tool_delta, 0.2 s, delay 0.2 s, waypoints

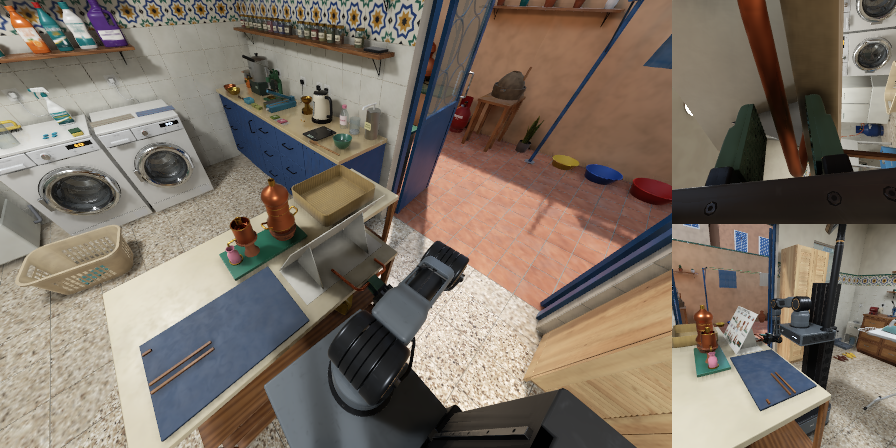R 140 788 450, -64 -26 72, -18 97 19, 34. Base. Camera 1613, 0 72 70, 100 0 0

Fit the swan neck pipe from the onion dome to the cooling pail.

R500500499500500500466 B500500500
